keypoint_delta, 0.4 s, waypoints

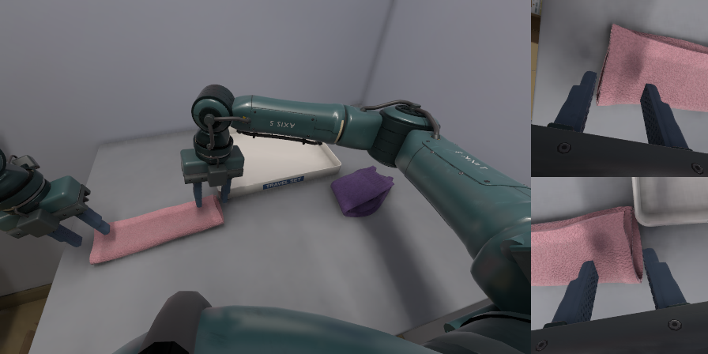R -117 389 328, -17 98 -7, 91 19 37, 44. L -338 390 241, 18 98 8, 91 -20 36, 44. Base. Head -17 45. Camera 1263, 0 70 71, 100 0 0

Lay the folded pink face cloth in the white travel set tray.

R499531501499501500499501500 L504526504499501499499501499 B500500500 E500500
